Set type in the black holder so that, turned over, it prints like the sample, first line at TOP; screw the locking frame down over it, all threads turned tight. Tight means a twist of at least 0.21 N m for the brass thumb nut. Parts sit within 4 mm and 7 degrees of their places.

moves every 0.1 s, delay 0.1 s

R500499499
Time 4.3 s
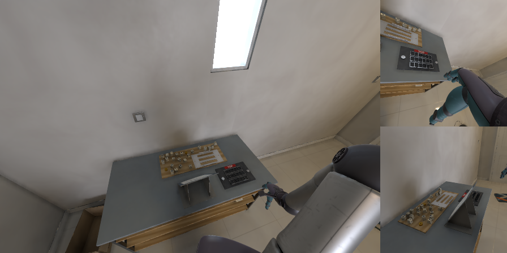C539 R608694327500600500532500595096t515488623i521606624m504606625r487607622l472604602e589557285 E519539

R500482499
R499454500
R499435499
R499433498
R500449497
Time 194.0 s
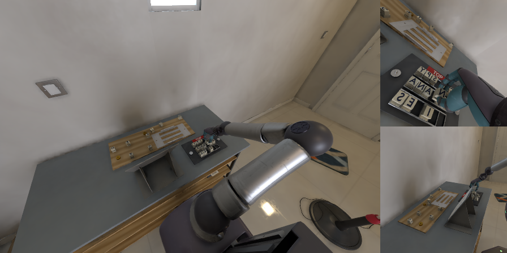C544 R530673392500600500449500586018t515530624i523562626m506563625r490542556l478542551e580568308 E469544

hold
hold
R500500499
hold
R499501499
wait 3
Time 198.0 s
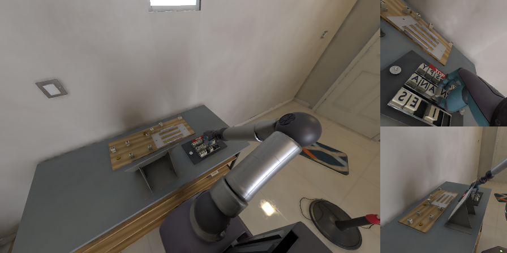C544 R529679392504600509450495586018t515529624i524561625m506562624r490543556l478542551e566559315 E469544

R499497500508500488500
R501497500505500492500
R502499500503500496500
R501501500
R500503499
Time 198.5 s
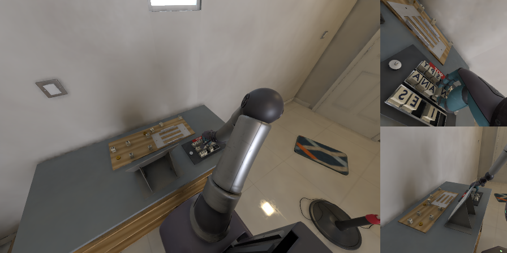C544 R530678392515598516449494586018t515530624i524562626m506563625r490543556l478542551e547551322 E469544

hold
R500502499
hold
hold
hold
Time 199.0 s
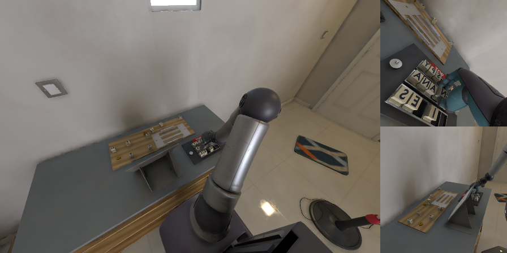C544 R530679392515598516449494586018t515530624i524562626m506563625r490543556l478542551e547551322 E469544

hold
R500500499
R500501499500499501500
R500502499
R500503500
R500505500501500501500
R500506499
R501507499
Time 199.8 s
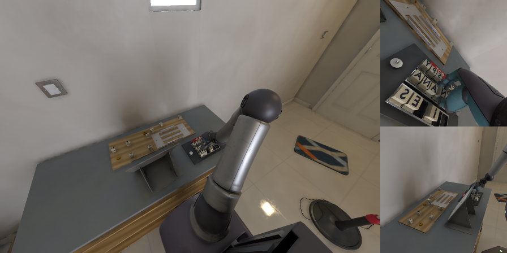C544 R530681392514598517448493585018t515529624i524561626m506562625r490543556l478542551e548553324 E469544

R500507499
hold
R500502499
hold
hold
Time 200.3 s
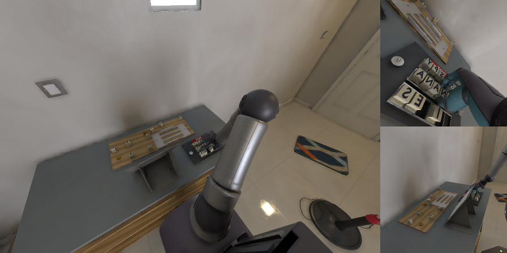C544 R530683392514598517449492585018t515529624i524562626m506562625r490543556l478542551e548554325 E469544

Rt501506499i500496499m500497499
R500499499t500499500i500499500m500499500
R500494499t500498500i500502500m500502500
R500488499t500497500i499504500m500504500
R500476499
R499468500i500503500
R494466501499499500500i500503500m500501500r500498503l500499504
R486471504i500502500m500501500r500498506l500499503
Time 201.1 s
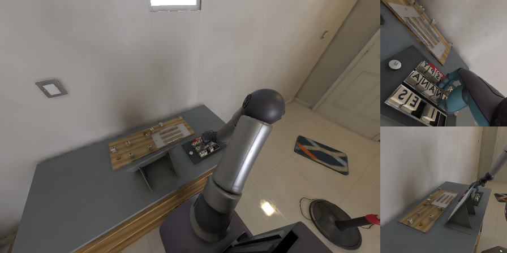C544 R530675392514598517449492585025t515526624i524566626m506566625r490543556l478542551e550549317 E469544

R471480509498498501500r500499504l501498506
R456488515498497502500r500500502l501500503
R439494521497496503500r500500502l500500503
R427497525497495503500l500500502
R420498528497494503500t500501500r500500502
